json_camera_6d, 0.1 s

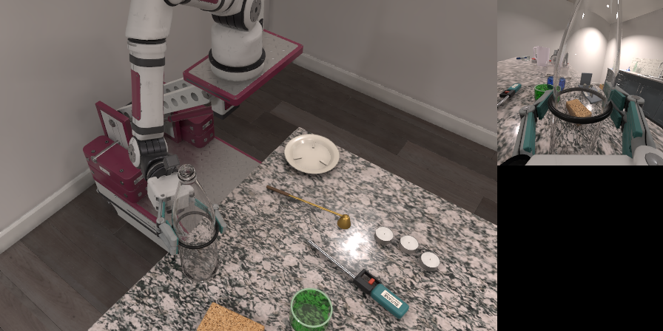R -94 126 840, 50 64 -59, -86 25 -45, 86. Camera 1752, 0 -68 -74
{"arm": {"position": [-0.094, 0.126, 0.840], "rotation": [0.139, -0.725, -0.675, -0.857, 0.254, -0.449], "gripper": 0.086}}

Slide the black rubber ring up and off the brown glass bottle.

{"arm": {"position": [-0.094, 0.126, 0.840], "rotation": [0.138, -0.725, -0.675, -0.857, 0.254, -0.448], "gripper": 0.086}}
